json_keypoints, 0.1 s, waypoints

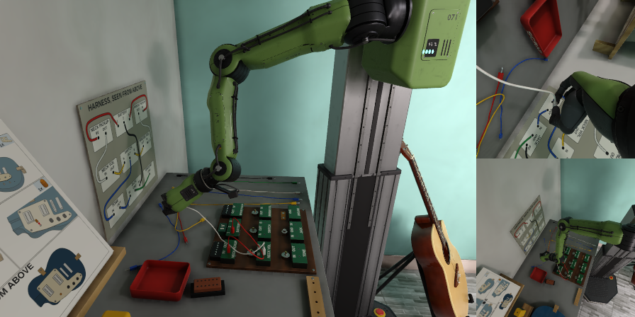R -19 -660 952, -77 -48 -42, 61 -73 -31, 0, tips 17 36 106, 21 54 108, 6 45 63, -10 43 56. Base. Camera 795 -584 1412, -91 15 -38, 17 99 -2
{"arm": {"points": [73.4, -603.1, 1002.0, -25.6, -653.2, 955.1, -13.3, -667.7, 949.0], "thumb": [16.9, 35.6, 106.0], "index": [20.8, 54.2, 108.3], "middle": [6.3, 45.2, 62.9], "ring": [-10.0, 43.4, 55.7]}, "base": [0.0, 0.0, 0.000]}

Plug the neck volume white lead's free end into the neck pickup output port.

{"arm": {"points": [75.1, -596.7, 994.7, -16.7, -649.0, 936.8, -2.9, -661.6, 929.7], "thumb": [17.9, 45.0, 101.8], "index": [20.8, 43.7, 101.4], "middle": [6.3, 44.4, 63.0], "ring": [-10.0, 43.4, 55.6]}, "base": [0.1, 0.0, 0.000]}
